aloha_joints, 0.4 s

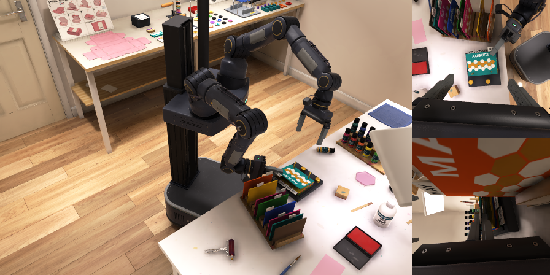R joints 29 79 -17 113 129 97 66, 463 -240 812, 93 34 -12, -7 -16 -98, 3. L joints -35 67 -7 54 9 64 81, 536 -174 997, -7 -33 -94, -80 59 -14, 110. Torso joints 571. Base. Camera 623 -1262 1826, -35 69 -64, 89 45 0
[-0.618, 1.164, -0.119, 0.935, 0.155, 1.116, 1.420, 1.00, 0.499, 1.372, -0.303, 1.968, 2.257, 1.685, 1.155, 0.03, 0.571, 0.000, 0.000, 0.000]

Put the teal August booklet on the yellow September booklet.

[-0.618, 1.164, -0.119, 0.934, 0.155, 1.116, 1.420, 1.00, 0.501, 1.369, -0.306, 1.973, 2.253, 1.689, 1.153, 0.16, 0.571, 0.000, 0.000, 0.000]
